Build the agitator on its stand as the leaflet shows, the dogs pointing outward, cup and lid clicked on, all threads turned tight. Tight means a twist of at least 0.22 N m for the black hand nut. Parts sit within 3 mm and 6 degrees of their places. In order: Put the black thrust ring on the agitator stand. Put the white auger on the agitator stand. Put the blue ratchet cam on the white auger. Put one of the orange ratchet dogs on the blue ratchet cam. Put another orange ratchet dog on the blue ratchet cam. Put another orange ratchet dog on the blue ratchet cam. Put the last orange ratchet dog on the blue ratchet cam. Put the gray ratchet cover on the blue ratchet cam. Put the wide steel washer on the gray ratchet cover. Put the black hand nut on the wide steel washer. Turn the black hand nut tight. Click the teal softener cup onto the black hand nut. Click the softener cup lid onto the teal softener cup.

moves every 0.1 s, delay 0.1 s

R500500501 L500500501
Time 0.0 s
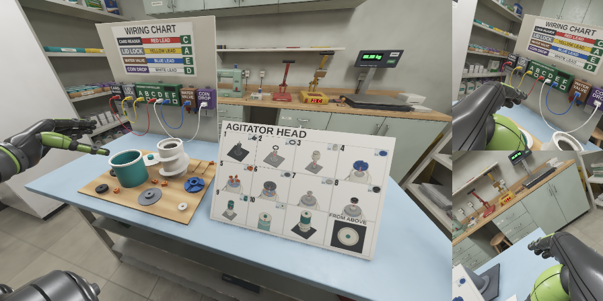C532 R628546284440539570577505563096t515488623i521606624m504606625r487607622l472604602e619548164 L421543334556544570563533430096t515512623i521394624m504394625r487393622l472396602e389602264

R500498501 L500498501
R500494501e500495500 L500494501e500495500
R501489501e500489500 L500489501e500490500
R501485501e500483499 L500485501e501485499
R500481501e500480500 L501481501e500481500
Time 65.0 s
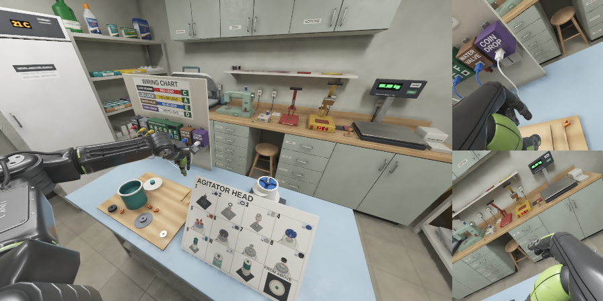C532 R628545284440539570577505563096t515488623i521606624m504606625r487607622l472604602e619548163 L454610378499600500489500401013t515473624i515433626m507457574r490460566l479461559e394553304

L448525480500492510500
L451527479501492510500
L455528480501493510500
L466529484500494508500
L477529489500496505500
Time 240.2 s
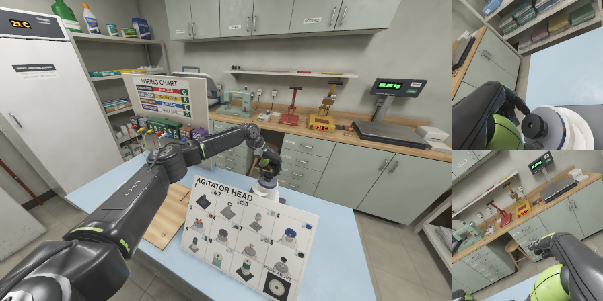C532 R628545283440539570577505563096t515488623i521606624m504606625r487607622l472604602e618548163 L547607372498600502400499495028t515483624i515424625m506457574r490460566l478461560e461562331

L500498499500484500500
L499499500500469500500
L498499499501462499500
L499499498501461499500
L500498499500459498500e506491500
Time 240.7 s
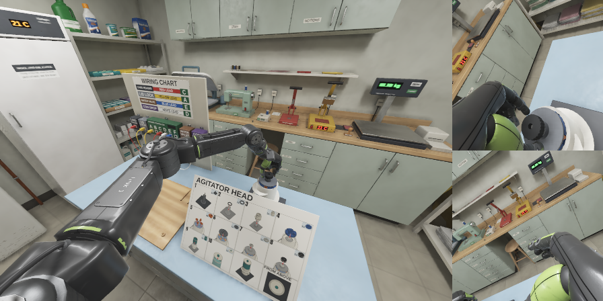C532 R628544283440539570577505563096t515488623i521606624m504606625r487607622l472604602e618548163 L547607372497600503412499452028t515483624i515424625m506457574r490460566l478461560e456556331

L500499499500456498500
L499500499501454499500
L499499499501453499500
L499499499500452499500
L499499499500452499500e545498491
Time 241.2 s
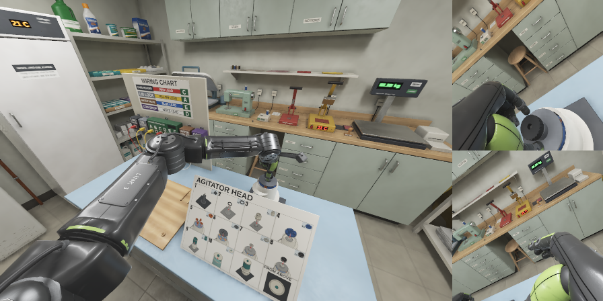C532 R628544284440539570577505563096t515488623i521606624m504606625r487607622l472604602e618548163 L547607372498600502466502406028t515483624i515424625m506457574r490460566l478461560e464553331

L499500499500452500500
L498500499500452500500
L498501498500458500500
L498500497500475500500
hold
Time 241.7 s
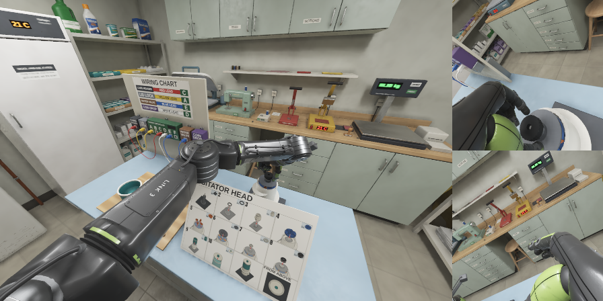C532 R628545284440539570577505563096t515488623i521606624m504606625r487607622l472604602e618548163 L547608372498600503549503413028t515483624i515424625m506457574r490460566l478461560e487555324

L497499499
hold
Lt500495500i500505500
L499498500
L498497500t500495500i500505500
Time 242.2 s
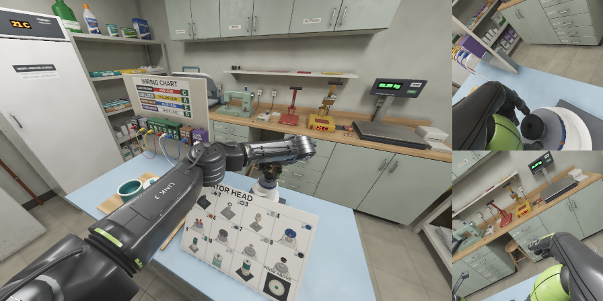C532 R628545284440539570577505563096t515488623i521606624m504606625r487607622l472604602e618548163 L547608372498600502555503416024t515481625i515426625m506457574r490460566l478461560e489556323

L498497500t500496500i500505500
L498498500500506500500t500496500i500505500
L498499500500523500500t500499500i500501500e476492510
L498498500500540500500t500492498i501508498m500500499r500500499l500500499
L497498500499547501500t500484496i502515496m500500497r500500497l501500497
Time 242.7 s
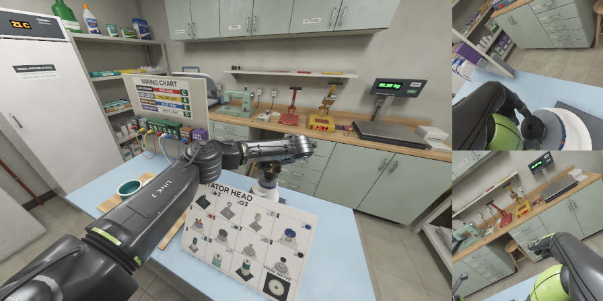C532 R628544284440539570577505563096t515488623i521606624m504606625r487607622l472604602e618548163 L547606372498600503535503406019t516478625i515430626m506457574r490460566l478461560e479552327

L497497500499549501500t500479494i503519494
L497498500500549501500t499480495m500500497r500500497l501499497e458500509
L497497500500548500500t498479494i502519494m500500497r500500497l501499497
L497497500500548500500m500500497r500500497
L497497501500544500500t498480494m500500497r500500497l500500498
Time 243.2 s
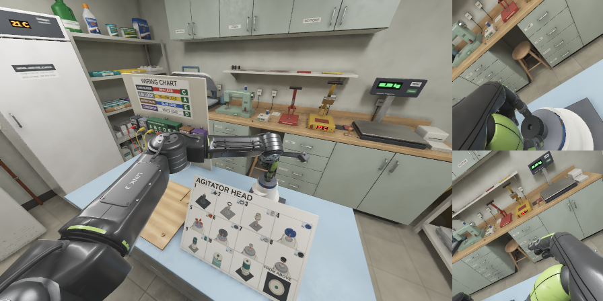C532 R628545283440539570577505563096t515488623i521606624m504606625r487607622l472604602e618548163 L547607371498600502449500414017t518476624i515432625m507457569r490460561l479460555e459554331

L497496502500531500500m500500497r500500497l500500498
L497497502500519500500
L497497502500514500500t497480494m500500497r500499498l500499498
L499499499500496500500
hold
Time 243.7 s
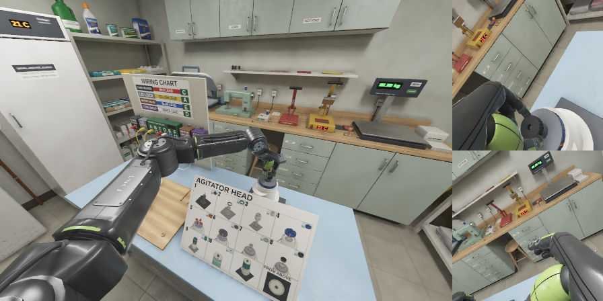C532 R628545283440539570577505563096t515488623i521606624m504606625r487607622l472604602e618548163 L547607371498600502417499445016t518476624i515432625m507457566r490460558l479460552e456557332

L498498500i503519495m500499498r499499499l500499499
L497498501500500500500
hold
Lt500487497i502513497
Lt500497499i500503499m500500501
Lt500502500i500499500
Lt500504500i500497500
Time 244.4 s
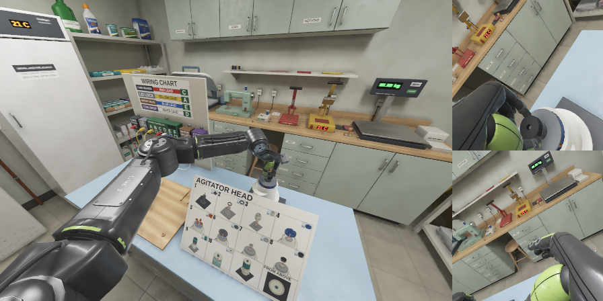C532 R628545284440539570577505563096t515488623i521606624m504606625r487607622l472604602e618548163 L548607371498600502421500438018t515476624i515431625m507456563r490458557l478458551e456557332

Lt500506500i500494500m500501501r500501501l500501501
Lt500506500i500494500m500501505r500500503l500500503
Lt500503500i500496500m500501507r500501503l500501504
Li500499500m500500506r500501507l501503504
Lm500500505l501502505
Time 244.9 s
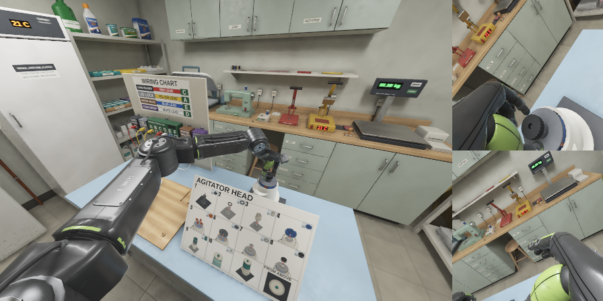C532 R628545284440539570577505563096t515488623i521606624m504606625r487607622l472604602e618548163 L547607371497600502422499438028t515483624i515423625m507457569r490459560l478459554e457556331

Lm500500504
Lr500500502
Ll500500501
Ll500500501
Lt500495500i500505500
L499500500
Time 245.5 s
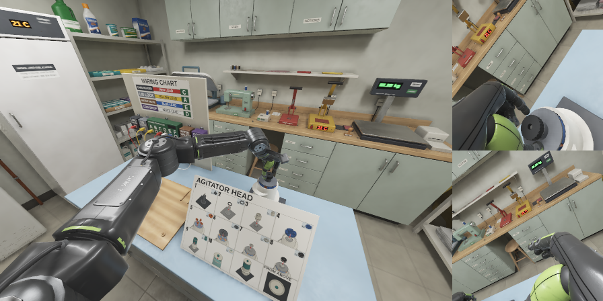C532 R628545283440539570577505563096t515488623i521606624m504606625r487607622l472604602e618548163 L547607371497600502422499438026t515482624i515425625m507457574r490460566l478461559e457556331

Li500505500
Lt500496500i500505500
Lt500501500i500505500
Lt500499500i500501500
L499499500500502500500t501484496i502516496m500500498r500499499l501500499
L498499500500509500500t503469490i505529489m500500497r500500497l501500497
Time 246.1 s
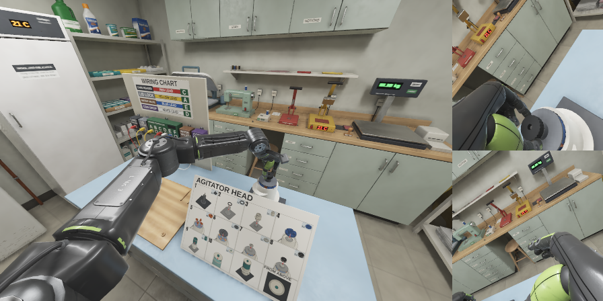C532 R628545283440539570577505563096t515488623i521606624m504606625r487607622l472604602e618548163 L548607371497600502422499438021t515479624i515430626m507457574r490460566l478461559e457557331

L498499499500516500500t504462485i506536484m500500497
L498499499500519500500m500500497r500500497l501500497
L499499500500519500500t503463485i504536483m500500497r500500497l501500498
L499499500500519500500t503467488i504533486m500500497l500500498
L498499500499519500500t503463485i505535484m500500497r500500497l500500498
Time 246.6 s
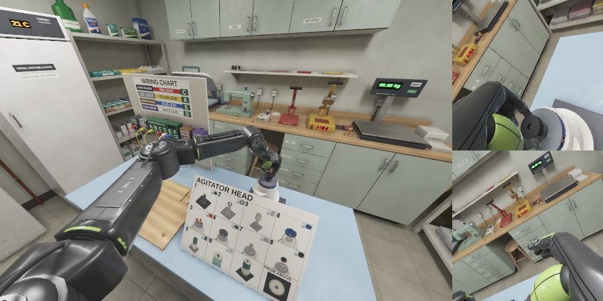C532 R628545283440539570577505563096t515488623i521606624m504606625r487607622l472604602e618548163 L548607371498600502408499461016t516476624i516432625m507457569r490460562l479461555e457559331

L498499500499519500500m500500497l500500498
L498499500500519500500t502471490i504528489m500500497r500499497l500499498
L498499500500519500500t502469489i505530488m500500497l500499498
L499499500500519501500t502467488i504532487m500499498
L499499499500519501500t502475492i500525491m500499498r500499498l500499499
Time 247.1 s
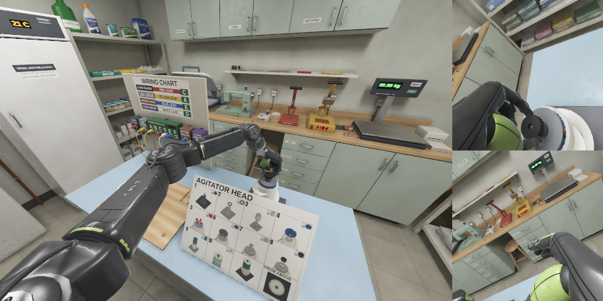C532 R628545284440539570577505563096t515488623i521606624m504606625r487607622l472604602e618548163 L548607371498600502400498498016t516476624i517432625m507457564r490460557l479460552e464563331

L498499500500516500500t501480495i502519495l500499499
L498500500500509500500t500476493i504523492m500499499r500499499
Lt499479494i503521493r499498499l500499499
Lt500477494i504522493
Lt499476493i504523492
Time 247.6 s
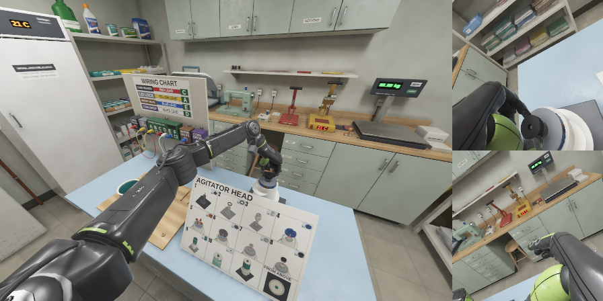C532 R628545284440539570577505563096t515488623i521606624m504606625r487607622l472604602e618548163 L548607371498600502401498517018t517476624i515432625m507455562r490458556l478459551e468563330

Lt500484496i503516496
Lt500496499i500504499
Lt500502500i500498500r500501500
Lt500504500i500497500
Lt500506500i500494500m500500501r500501501l500501501
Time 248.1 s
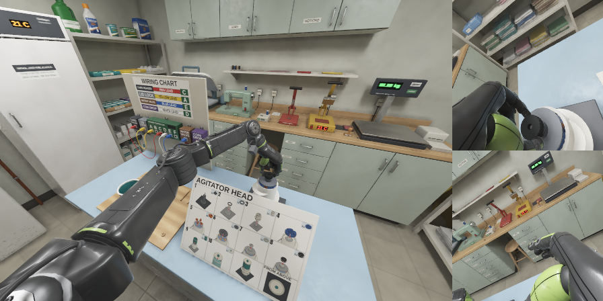C532 R628545284440539570577505563096t515488623i521606624m504606625r487607622l472604602e618548163 L547607371498600502401497517022t517479624i515429625m507455562r490458555l478458550e468563330

Lt499505500i500494500m500501505r501502503l501503503
Lt498503500m500502507r500501506l501501504
L499498499t498500500m500502508l501501506
L499498499500495500500m500500506r500499505e497497501
L499498500500479500500m500499504r500499504l500500503e479494502
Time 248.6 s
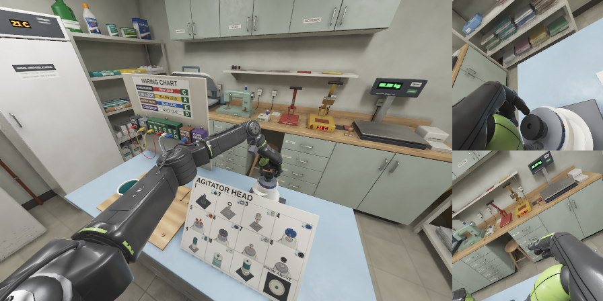C532 R628545283440539570577505563096t515488623i521606624m504606625r487607622l472604602e618548163 L548608371497600502401497514028t515483624i515423625m507457572r490459562l479460557e467563330

L498498500501464499500r500500502l500500502
L498498499501459499500m499500502r500500502
L499498498501460498500
Re501501501 L500499498501460498500r500501501l500500501e495493500
Re501501501 L500499499500458499500r500501501e505505500
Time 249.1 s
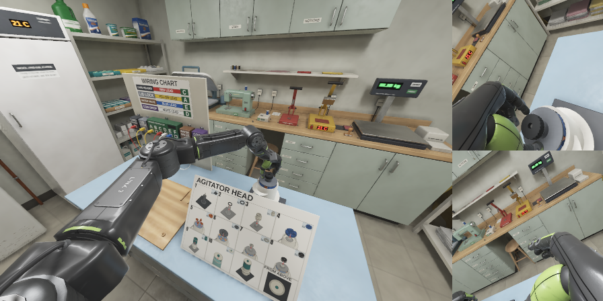C532 R628545283440539570577505563096t515488623i521606624m504606625r487607622l472604602e619548163 L547608371497600503415499447028t515483624i515423625m506457574r490459565l478460559e456558332

L500498500500464499500
L499499500500481499500
hold
hold
hold
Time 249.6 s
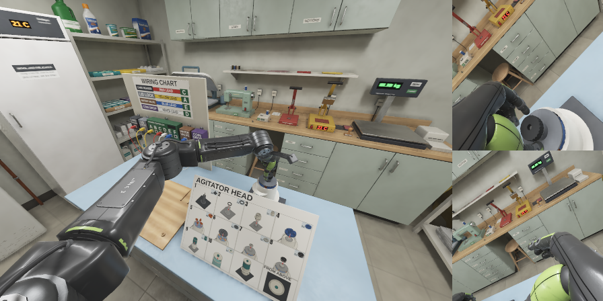C532 R628545284440539570577505563096t515488623i521606624m504606625r487607622l472604602e618548163 L547607371498600502437500423028t515483624i515423625m506457574r490460566l478460559e458559331

L498499500t500495500i500505500
L498499500
Li500505500
Lt500496500i500505500
Li500505500
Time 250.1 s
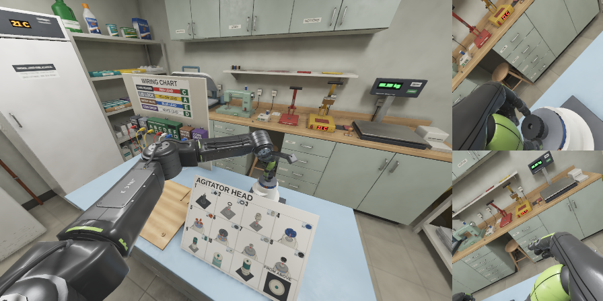C532 R628545284440539570577505563096t515488623i521606624m504606625r487607622l472604602e618548163 L547607372498600502437500423020t515478624i515429625m506457574r490460566l478460559e458559331

L498499500500501500500t500501500i500505500
L499499500500507500500t500494499i501507499
L499499500500515500500t502478494i503521493m500500497r500499498l501500498
L498499499500518500500t503465487i505532486r500500497
L498498499500519500500t504462485i506535484m501500497r500500497l501500497
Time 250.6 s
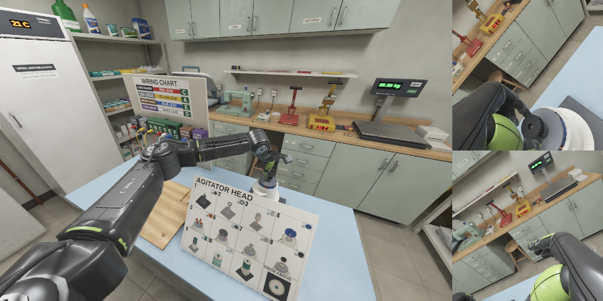C532 R628545284440539570577505563096t515488623i521606624m504606625r487607622l472604602e618548163 L547608372498600502426500433017t516476624i516432625m506457573r490460565l479460558e457560331

L499498499500519500500t503462485i505536484m501500497r500500497
L499498499500519500500m500500497r500500497l500500498
L498498499500519500500i506535484m500500497r500500497l500500498
L498498499500519500500m500500497r500500497l500499498
L499498499500519500500
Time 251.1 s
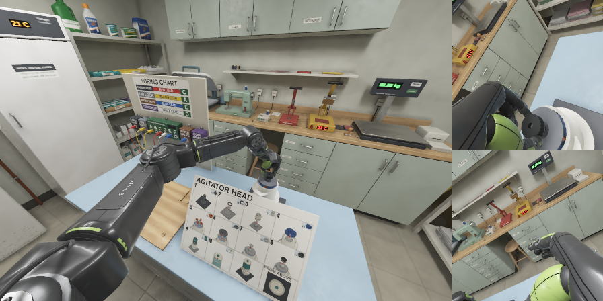C532 R628545283440539570577505563096t515488623i521606624m504606625r487607622l472604602e618548163 L547607372498600502408499462016t516475624i516432625m506457568r490460560l479460555e456562331

L498499499499519500500m500500497r500499497l500499498
L498499499499519500500
L498499499500518500500
L498498499500511500500m500499498r499499499l500499498
hold
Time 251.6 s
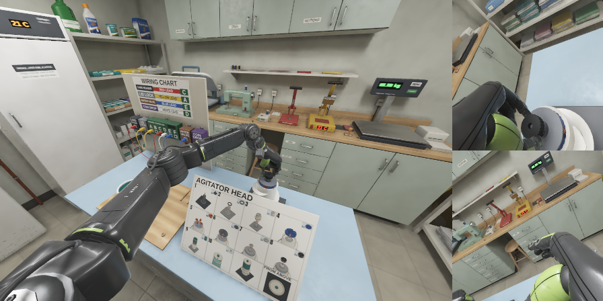C532 R628545283440539570577505563096t515488623i521606624m504606625r487607622l472604602e618548163 L547607372498600502400498495016t516475624i516432625m507456564r490459557l478459552e461565331

hold
Lt502471490i504528489r500499499
Lt500490498i501510498r501500500
Lt500501500i501499500l500500501
Lt500503500i501497500r500501501
Lt500505500i501496500
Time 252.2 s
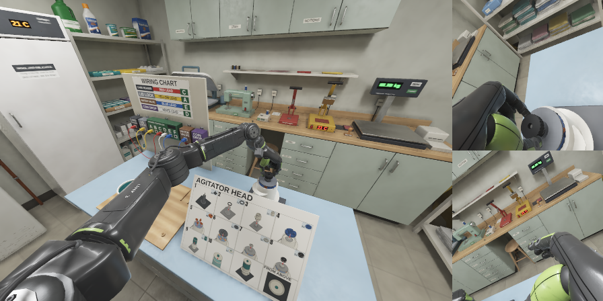C532 R628544283440539570577505563096t515488623i521606624m504606625r487607622l472604602e618548163 L547607372498600502400498495018t516476624i515430625m507456563r491458556l478458551e462565331

L499499499t499509500i500493500m500501505r499501504l500501501
Lt500506500i500493500m500502507r500501504l501503503
Lt499502500i499498500m500501508r500501507l500501503
L499499499500498500500m500500506r500500505l501501505
L498499500501485500500i500502500m500499504e491493502
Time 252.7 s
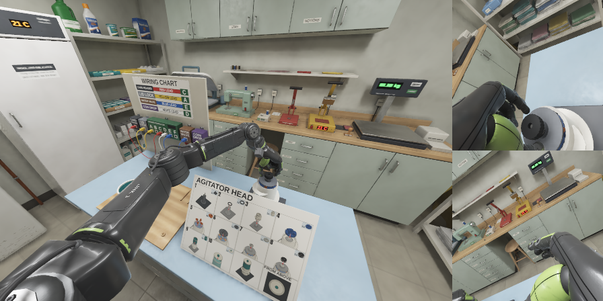C532 R628544283440539570577505563096t515488623i521606624m504606625r487607622l472604602e618548163 L547607372498600502400498495029t516484624i515422625m507458570r490460562l478460554e462565331

L498499500501471500500r500500502l501501504
L498498499501464499500l500500502
L499499499501462499500r500500501
L499498499500462499500
L500499499500464499500
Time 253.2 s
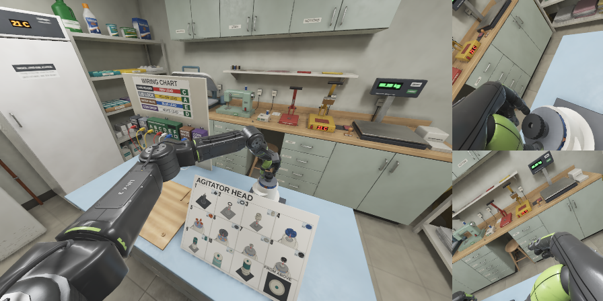C532 R628544283440539570577505563096t515488623i521606624m504606625r487607622l472604602e619548163 L547607372497600503414499448028t515483624i515424625m507457574r490460566l478461559e456561331

L500499500501477499500
hold
L497499500
hold
hold
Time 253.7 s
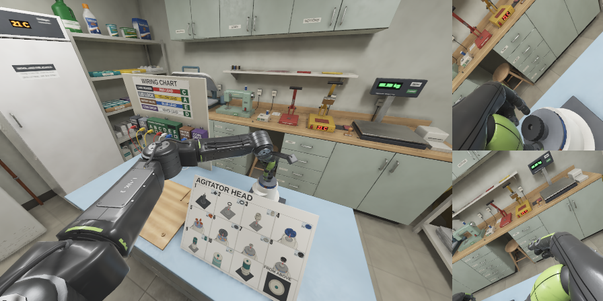C532 R628545284440539570577505563096t515488623i521606624m504606625r487607622l472604602e618548163 L547607372498600503437501423028t515483624i515424625m507457574r490460566l478461559e458559331

hold
L500499498
hold
hold
hold
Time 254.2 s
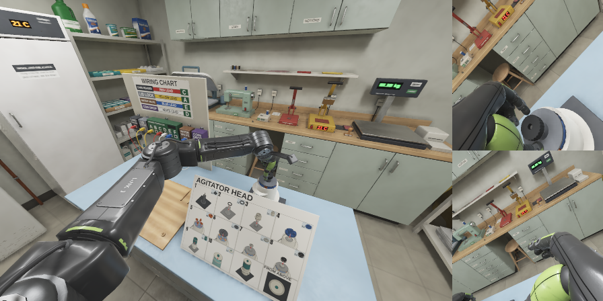C532 R628545283440539570577505563096t515488623i521606624m504606625r487607622l472604602e618548163 L547607372498600503436500423028t515483624i515424625m507457574r490460566l478461559e458559331

Lt500495500i500505500
hold
Lt500495500i500505500
Lt500496500i500505500
Lt500496500i500505500
Lt500499500i500501500
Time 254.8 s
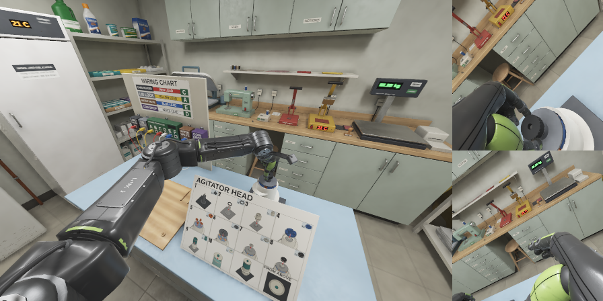C532 R628545283440539570577505563096t515488623i521606624m504606625r487607622l472604602e618548163 L547607372498600503436500423020t515478625i515430626m507457574r490460566l478461559e458559331

Lt501485496i502514496m500500499r500500498l501500499
Lt503471491i504528490m500500497r500500497l501500497
Lt504462484i506536483r500500497
Lm500500497r500500497l500500497
Lt504462484i507537483m500500497r500500497
Lm500500497r500500497l500499498
Lt503463485m500500497r500500497l501499498
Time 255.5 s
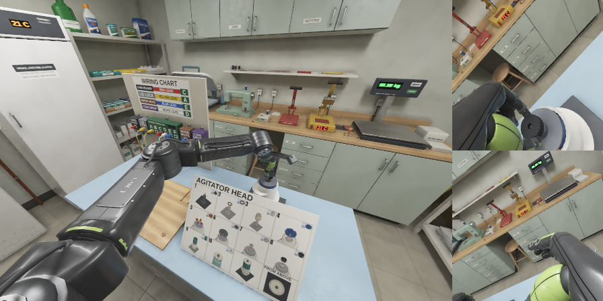C532 R628545283440539570577505563096t515488623i521606624m504606625r487607622l472604602e618548163 L547608372498600502437500423016t516475624i515432625m507456569r490460561l479460555e458559331

hold
L498499500500504500500t503462484m500500497r500499497l500499498
L498499500500511500500
L498499500499517500500m500500497l500499498
L498499500499519500500
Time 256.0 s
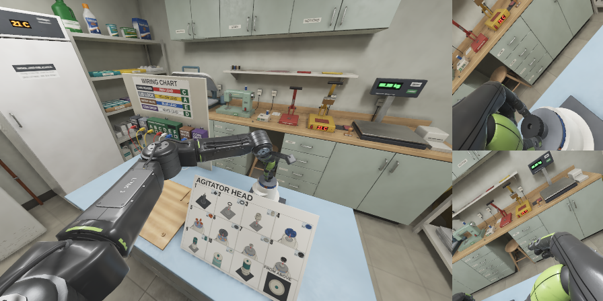C532 R628545284440539570577505563096t515488623i521606624m504606625r487607622l472604602e618548163 L547608372497600502431500428016t516475624i515432625m507456565r490459558l479459552e457559331

L498499500500519500500m500499498r500499499
L498498499500519500500
L499499499500519500500e502501500
L499499499500519500500r499498499
L498498499500519500500
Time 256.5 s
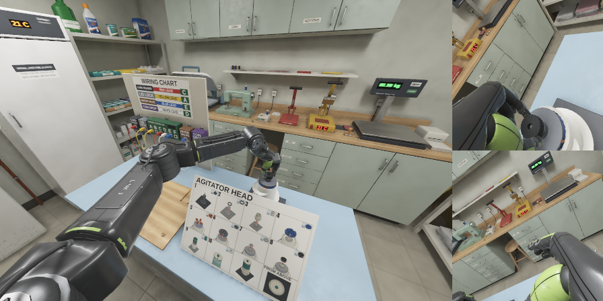C532 R628544284440539570577505563096t515488623i521606624m504606625r487607622l472604602e618548163 L547608371498600502410499456017t516475624i515432625m507455563r490459556l479458551e456561331

L498499500499519500500
L498499500499519500500
L498499499500519500500
L498499499500515500500
hold
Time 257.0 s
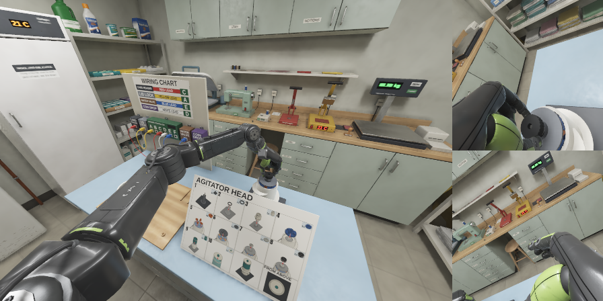C532 R628544283440539570577505563096t515488623i521606624m504606625r487607622l472604602e618548163 L547607371498600502400498492016t515475624i515432625m507455563r490457556l478458551e461564331

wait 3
Lt501471490i505529489
Lt500490498i501510498
Lt500501500i500499500
Lt500503500i500497500
Lt500505500i500496500
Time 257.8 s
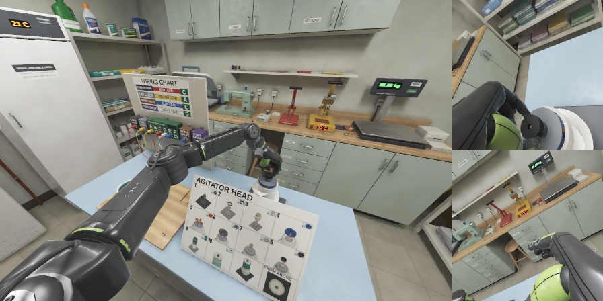C532 R628544283440539570577505563096t515488623i521606624m504606625r487607622l472604602e618548163 L547607371498600502400498495019t515477624i514430625m507455563r490457556l478458551e461564331

Lt500509500i500492500m500501505r500502504l500502504
Lt500506500m500502507r500501504l500501503
Lt500502500i500498500m499501509r500502507l501502506
L499498499500498500500l501501504
L499498500501485500500m500499504r500500503l500501504
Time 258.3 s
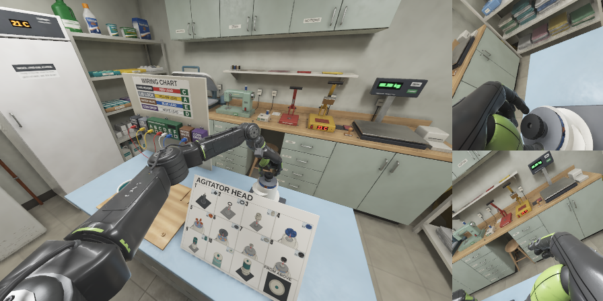C532 R628544283440539570577505563096t515488623i521606624m504606625r487607622l472604602e618548163 L547607371498600502400498495029t515484624i514422625m506457571r490459562l479460556e461564331

L499499500501470500500t500499500r500500502l500500502
L498499499501463499500r500500502l500500502e487487502
L499499499501462499500m500500501
L499498499500462499500r500500501
L500499499500465499500
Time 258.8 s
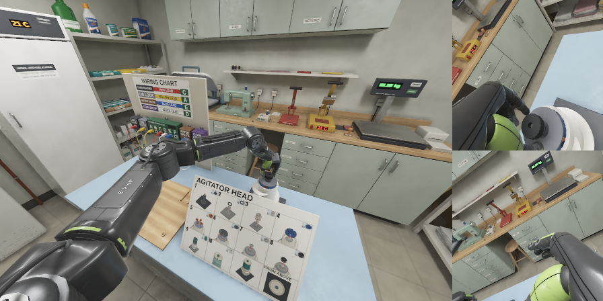C532 R628545283440539570577505563096t515488623i521606624m504606625r487607622l472604602e618548163 L547608372497600503415499448028t515483624i514423625m506456574r490459565l478461560e456560331

L500499499501477499500
hold
Li501500500
hold
hold
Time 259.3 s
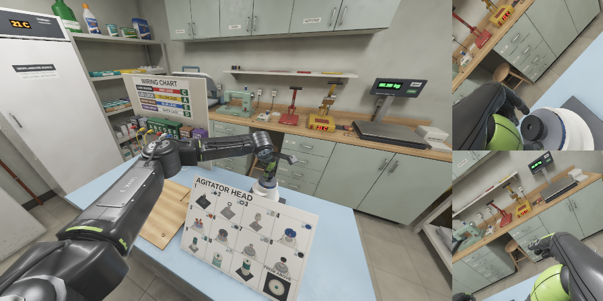C532 R628545284440539570577505563096t515488623i521606624m504606625r487607622l472604602e618548163 L547608372497600503437500423028t515483624i515423625m506457574r490459566l478461560e458558331

hold
L499498500t500495500i500504500
hold
Li500504500
Lt500496500i500504500
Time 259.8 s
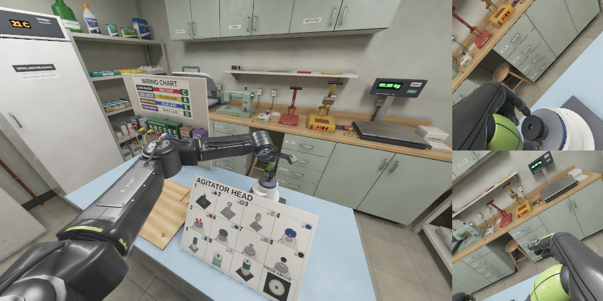C532 R628545284440539570577505563096t515488623i521606624m504606625r487607622l472604602e618548163 L547608372497600502437500423022t515479624i515427625m506456574r490459566l478461560e458558331

Lt500496500i500504500
L498499500500501500500t500501500i500504500
L498499500500507500500i499504500
L498499500500515500500t501485497i501512497m500500499r500500499l501500499
L498499499499518500500t503470491i504526491m500500497r500500497l501500497
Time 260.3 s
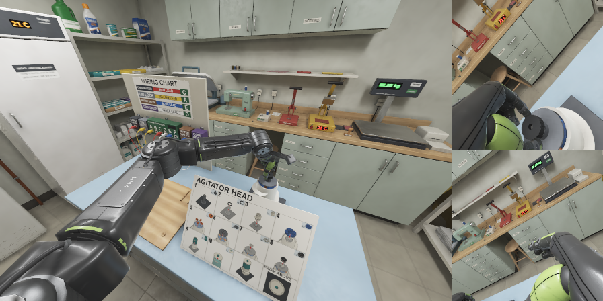C532 R628545284440539570577505563096t515488623i521606624m504606625r487607622l472604602e618548163 L547608372497600503431500427020t515479624i515431626m506457574r490459566l478461560e458558331

L498498499499519500500t504461484i506536483
L499498499500519500500t503463485m500500497r500500497l501500497
L499498499500519500500t503463485i505537483m500500497r500500497l501500497e501502500
L499498499500519500500m500500497
L499498499500519500500m500500497r500500497l500500498
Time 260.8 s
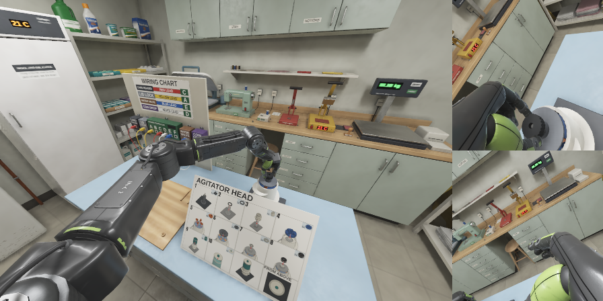C532 R628545283440539570577505563096t515488623i521606624m504606625r487607622l472604602e618548163 L547608372497600502409499459016t515475624i517432625m506456569r490460561l479461555e456560331

L499499499499519500500
L499499499499519500500t504462484m500500497r500499497l500500498
L498499498500519500500
L498499498500518500500i505536483m500500497l500499498
L499499498500511500500
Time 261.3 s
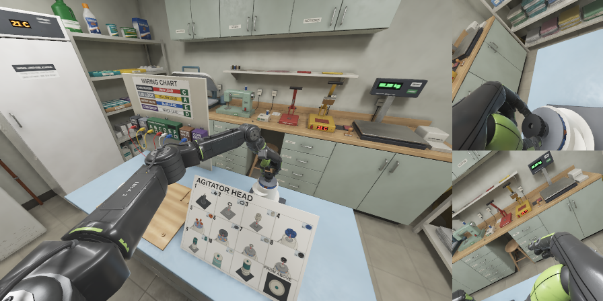C532 R628545283440539570577505563096t515488623i521606624m504606625r487607622l472604602e618548162 L547608372498600502401499489016t515475624i516432625m507456565r490459557l479461552e460563331

Lm500499498r500499499l500499499
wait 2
Lt503471490i504528489r500499499l500499500
Lt501490498i501510498r499500500
Lt500501500i501499500r500501500l500501500
Lt500503500i501497500l500501500
Lt501504500i501495500
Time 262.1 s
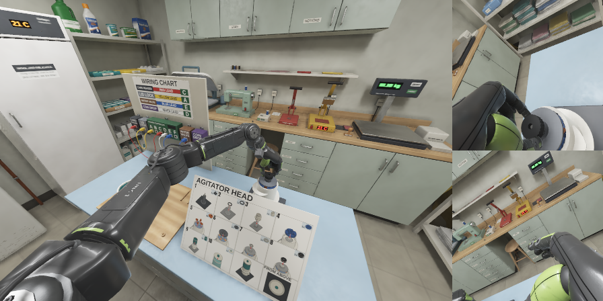C532 R628545283440539570577505563096t515488623i521606624m504606625r487607622l472604602e618548163 L547608371498600502400498495018t515476624i515431625m506455563r490458556l478459551e462564331

Lt500508499i500491500m500501505r500501502l500500503
L498499500t500506500i500494500m500500506r500501506l501501503
Lt500503500i500498500m500500506l501501506
L498498500500498500500m500500506
L498498500500484500500t500499500m500501505r500500502l500500503
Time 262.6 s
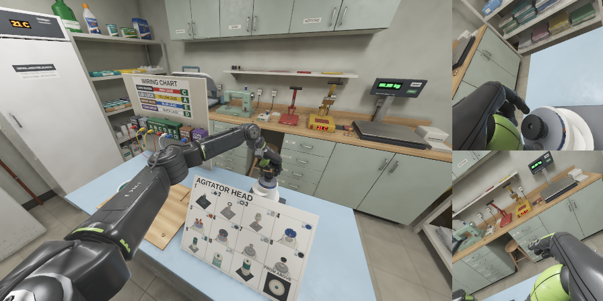C532 R628545283440539570577505563096t515488623i521606624m504606625r487607622l472604602e618548163 L547608372498600502400498495030t515484624i515422625m506456569r490460561l478461555e462564331

L498498500500468500500t500499500r500500502l500500502e485488502
L498499499501461499500r500500502
L499499499501460499500m500500501r500500502
L500499499501459499500r500500502l501500501e504494500
L500499499500456499500
